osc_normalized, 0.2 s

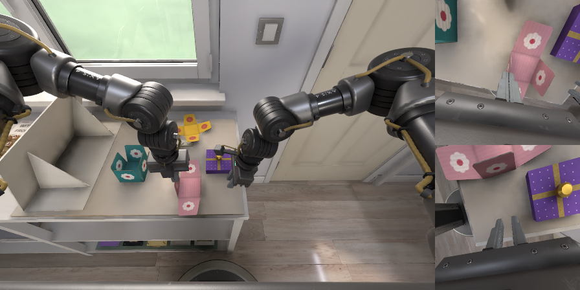R 424 -44 52, 0 29 -96, 100 2 0, 18. L 421 139 82, 0 0 -100, 5 -100 0, 0. Base. Head 0 50. Camera 127 0 601, 64 0 -77, 0 -100 0

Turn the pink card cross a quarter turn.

[0.000, 0.000, 0.000, 0.000, 0.000, 0.000, 0.68, -0.048, -0.004, 0.086, -0.001, 0.000, 0.337, 0.99, 0.000, 0.000, 0.000, 0.000, 0.000]
